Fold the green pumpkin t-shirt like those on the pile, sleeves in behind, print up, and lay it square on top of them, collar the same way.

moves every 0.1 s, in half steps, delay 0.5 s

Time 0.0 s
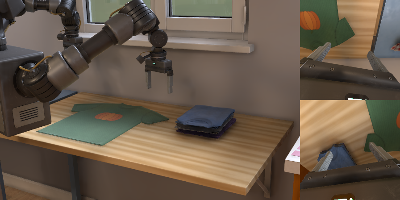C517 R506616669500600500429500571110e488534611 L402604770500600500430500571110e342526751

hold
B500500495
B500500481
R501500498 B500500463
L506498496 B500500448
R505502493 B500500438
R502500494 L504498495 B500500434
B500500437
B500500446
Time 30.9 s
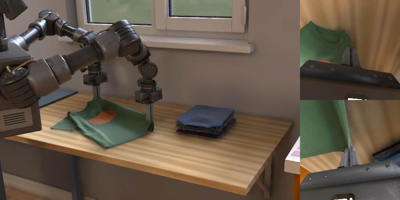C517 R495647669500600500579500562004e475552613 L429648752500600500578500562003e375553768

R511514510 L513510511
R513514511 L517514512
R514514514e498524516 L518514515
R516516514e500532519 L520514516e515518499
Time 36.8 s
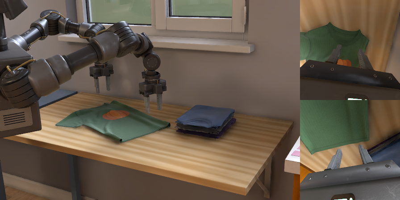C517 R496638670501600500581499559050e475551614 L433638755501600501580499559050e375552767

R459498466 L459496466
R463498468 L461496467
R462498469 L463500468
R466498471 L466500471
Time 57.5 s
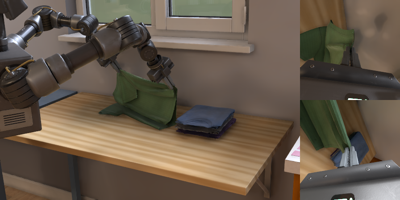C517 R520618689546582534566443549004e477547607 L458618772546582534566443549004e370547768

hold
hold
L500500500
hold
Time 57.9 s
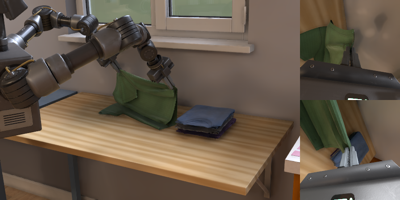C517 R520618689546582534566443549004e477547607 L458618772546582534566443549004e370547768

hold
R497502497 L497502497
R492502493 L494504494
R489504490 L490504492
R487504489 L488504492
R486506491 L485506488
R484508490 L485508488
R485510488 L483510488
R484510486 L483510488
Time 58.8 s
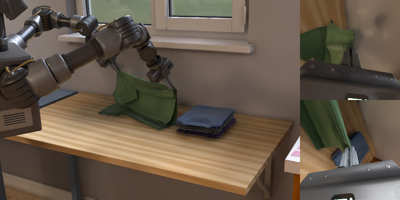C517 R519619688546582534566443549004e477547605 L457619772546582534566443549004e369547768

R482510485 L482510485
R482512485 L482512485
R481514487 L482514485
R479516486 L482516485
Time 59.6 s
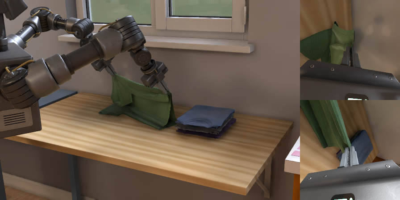C517 R513623683546582534566443549004e479547601 L450623767546582534566443549004e367549770

R480522484 L480522484
R480524484 L478524484
R478524484 L478524486
R478524484 L478526484
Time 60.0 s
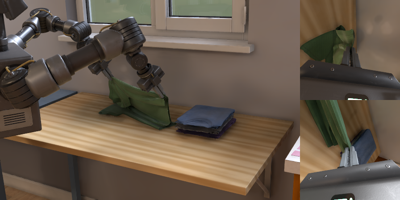C517 R509626680546582534566443549004e480548599 L447626764546582534566443549004e366550771

R478526484 L480526484
R480526484 L480526484
R480526484 L478526484
R478526484 L478526484
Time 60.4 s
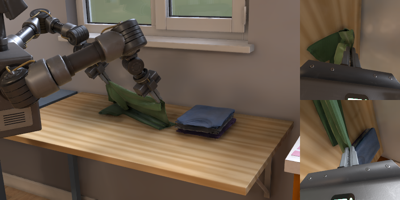C517 R505631677546582534566443549004e481549598 L443631761546582534566443549004e365551771

R478526484 L478526484
R478526484 L480524484
R480526484 L480526484
R480526484 L480524484
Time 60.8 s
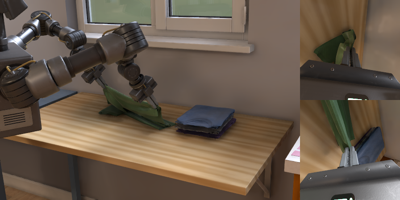C517 R501636674546582534566443549004e482552597 L438636758546582534566443549004e365554772

R480524484 L478524484
R480522484 L478522484e512504496
R480520484 L480522484
R480520484 L482518485
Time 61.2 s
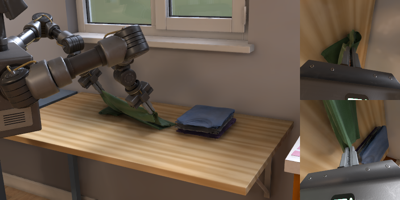C517 R496641671546582534566443549004e483554597 L434641755546582534566443549004e366557772

R480518484e498500506 L480518484
R480518484499500502500e498500506 L480518484499500502500
R482516485e501506503 L480518484
R482516485497500501500e501508504 L482516485499500502500
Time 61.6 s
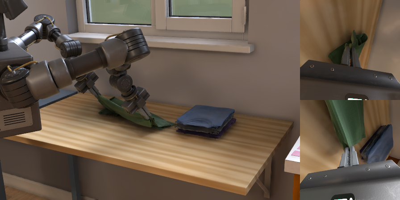C517 R492646668546582534566443549004e484557598 L430646752546582534566443549004e368558772

R484516486497500501500 L484516486499500502500
R483514488497500503500 L485514488499500504500
R485512488 L484512490
R487512489499500504500 L484510490497500501500
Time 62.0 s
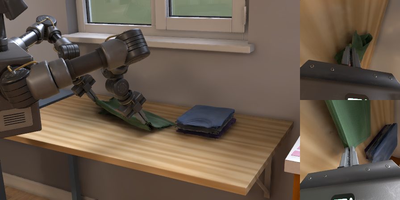C517 R489649665546582534566443549004e484557598 L426649749546582534566443549004e370559772

R487512489 L487510489497500501500
R488510492499500502500 L489510490
R488508492497500501500 L490510492499500502500
R492508493 L489508494499500502500
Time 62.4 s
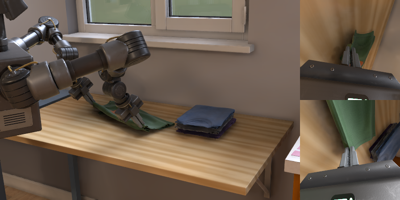C517 R486652663544584532567445550004e484559599 L423652747544584533567445549004e373561771

hold
hold
L501500498
hold
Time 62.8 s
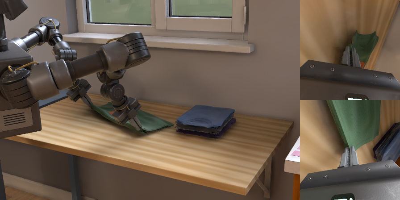C517 R483654661543585532568447550004e484560599 L421654745543584532568446550004e373562771

hold
hold
hold
R495500496499500502500 L496500499499500502500
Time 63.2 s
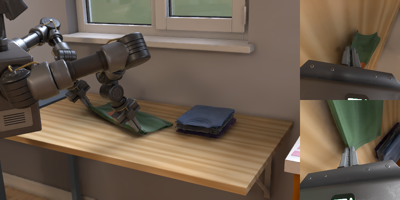C517 R483655661543585531568447551004e484560600 L420655745543585532568447550004e374562771

R491502495499500504500 L493502495497500503500
R488504492497500503500 L490506492497500503500
R488506492496500505500 L489508490496500505500
R488508492496500505500 L490506492495500507500
R492506493495500507500 L492504493495500507500
R495504496496500505500
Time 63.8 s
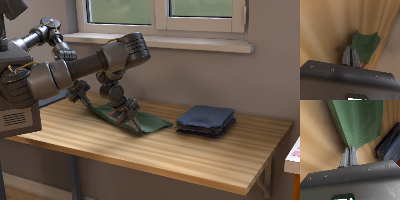C517 R482655660542585531569448551004e484560599 L420655744542585531569448550004e374562771

hold
hold
R500500500500500500510 L500500500500500500510
R498498499500500500506 L498500499500500500506
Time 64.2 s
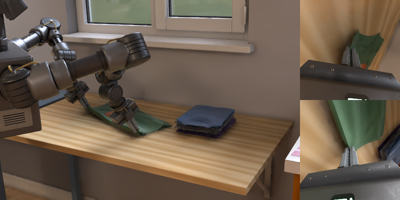C517 R480656659539587529570451552004e484561600 L418656743539587529570452552004e373562771

hold
hold
L500498500500500500497
R501500498 L500498500500500500495
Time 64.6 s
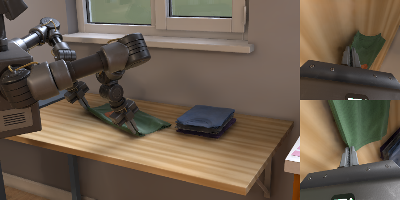C517 R480657659538588528571453553004e484561599 L417657742538588528571453552004e373562771

L500500500500500500504
hold
hold
hold
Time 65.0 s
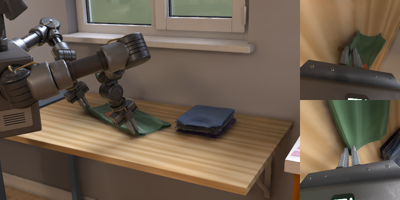C517 R479656659538588528571453553010e484560600 L417657742538588528571453552006e373562771

R500500500500500500510 L500498500500500500511
L500498500499500502500
R500498500499500502520 L499498497497500503510
R498498499497500503500 L499498497497500503500
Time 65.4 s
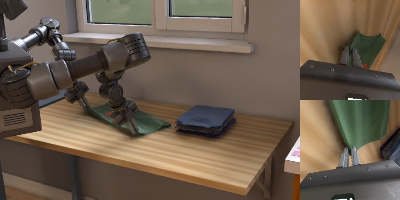C517 R479656658538588528571453553010e484560599 L417657742538588528571453552010e373562771

R496496499496500505511 L497496497497500503510
R495494496496500505500 L497494497496500505500
R495492496495500507510 L495492496495500507510
R494490494493500508500 L493490495495500509500
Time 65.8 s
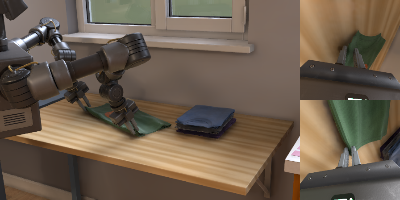C517 R479656658538588528571453553024e484560599 L417656742537589528571454553028e373562771

R492488493492500512506 L492488493492500510506
R490482492491500514500 L490482492489500513500
R491474495488500515500 L492474493488500515500
R495464496488500517500 L493466495488500517500
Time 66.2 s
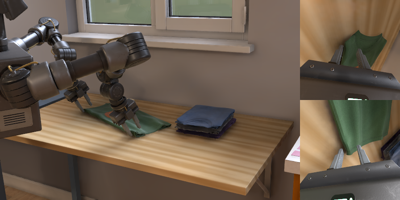C517 R479656658535590526572457554048e484559599 L417656742535590525573457554048e371561772

R497460497485500518500 L496460499487500519500e481462495
R499458497484500520500 L498456499484500520500e481462493
R500456500484500520500 L502454501484500520500
R501458503484500520500 L504458501484500520500
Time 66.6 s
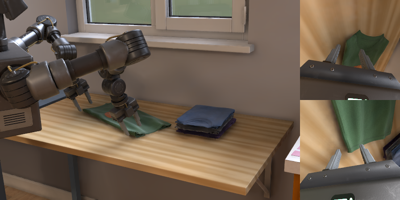C517 R477653657527594521576466556057e484556597 L415653741528594520576466556056e368557772

R503460503487500519500 L506462502485500518500
R505468504488500517500 L505470504488500517500
R507476505489500513500 L507476505491500514500
R505486504492500510500 L505484504492500510500
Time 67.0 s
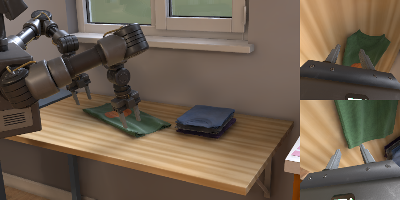C517 R477645656515598511579481558057e482550596 L414645740515598511579481558056e365550771

hold
hold
R500500500
hold
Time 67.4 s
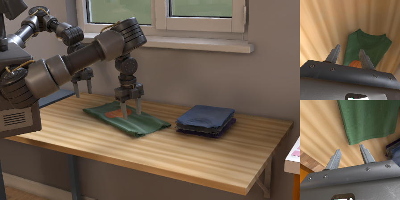C517 R477638657503600502580496560057e480547598 L415638741503600502580496559056e365547770

R499500502500502500500 L503500499
R495500507500506500500 L511500498500506500500
R490500511500512500500 L520500497500512500500
R488500515500516500500 L527500497500516500500
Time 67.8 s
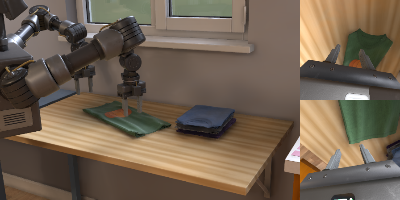C517 R478637657500600500580500560057e480547599 L416637741500600500581500559056e365547769

R488500515500518500500 L529500497500516500500
R486500516500518500500 L531500496500518500500
R484500520500520500500 L534500495500520500500
R484500522500520500500 L534500495500520500500
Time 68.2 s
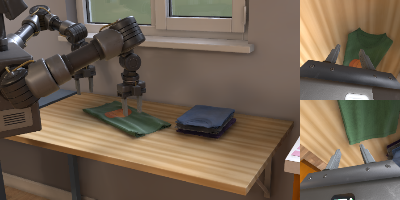C517 R477636659500600500583500556057e480547600 L418637741500600500583500556056e367547769

R484500522500522500500 L534500495500522500500
R484500522500522500500 L536500494501522498500e532492482
R484500522500522500500e487496523 L536500494501522498500
R484502522500522500500e482488526 L538500495501524498500
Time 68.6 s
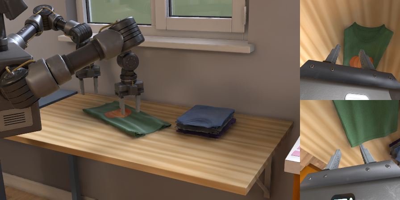C517 R474637662500600500589500546057e479548604 L424637740500600500589500546056e372546767

R481502523501524498500e480486527 L538502495500524500500
R480502525500526500500e482494526 L538502495500526500500
R480500525500526500500 L538502495500526500500
R483500524500526500500 L539502493500526500500
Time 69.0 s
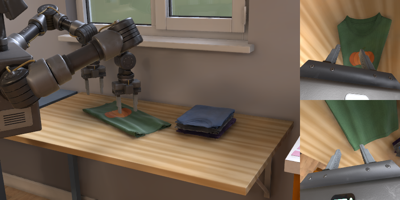C517 R471637666499600500595501532057e477548608 L431637739500600500595500532056e378545763

R482502526500526500500 L541500491500526500500
R482502527500526500500 L539500493500526500500
R480502527500528500500 L541502493501526498500
R480502527500528500500 L539504491501528498500
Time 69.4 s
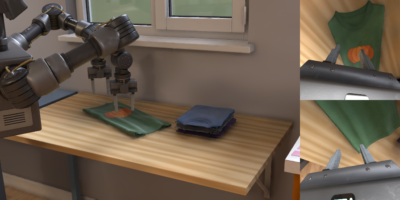C517 R468637671500600500599500515057e473547613 L438637738500600500599500515056e385545759

R482504527500528500500 L539504491500528500500
R481504529500528500500e479500529 L539502491500530500500
R480504531501530498500e475494529 L541504491500532500500
R478504532501532498500e474498531 L542504490501532498500
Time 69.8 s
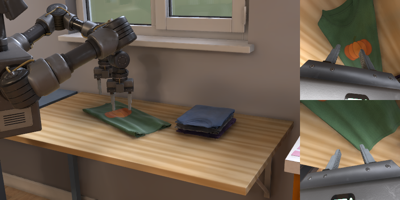C517 R464637676500600500600500497057e471549618 L446637736500600500600500497056e391545755

R478506532500534500500 L545506488501534498500
R480508533500536500500 L546508489501536498500
R479510535500536500500 L546510489500536500500e539518469
R478512537500536500500 L545510488500536500500e539520469
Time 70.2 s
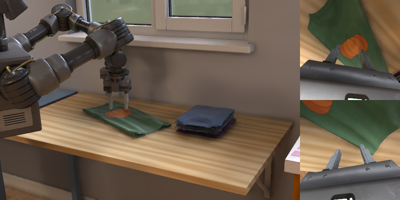C517 R461638682500600500597500477057e467549624 L454638734499600500597500477056e398546750

R478512537500536500500 L543510488500536500500
R478512532500534500500 L540512489501534498500
R481512529500532500500e475510527 L540512489501532498500e530520468
R484514528501528498500e472502524 L536514489500528500500e528526474
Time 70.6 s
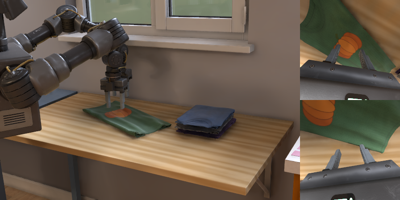C517 R457640689500600500589500455057e463552630 L463640732500600500589500454056e405548743

R486514527501526498500e475506523 L531514490500524500500e526526475
R486514522500522500500 L526514492501522498500e522522480
R487514519502518501500 L522514493501518498500e519520481
R491514514502512501500 L517514493500512500500e515520486
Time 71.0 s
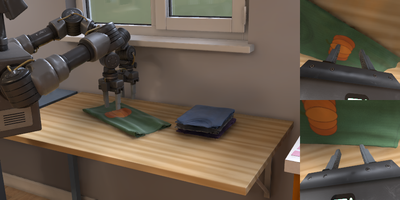C517 R453642696499600499576500435057e458556637 L471642730500600500576500435056e412551737

R494514511500508500500 L513516494500508500500e512518490
R497514508500504500500 L508516494500506500500e509516493
R496516505500504500500 L507516498
R496518505 L505516498500502500500
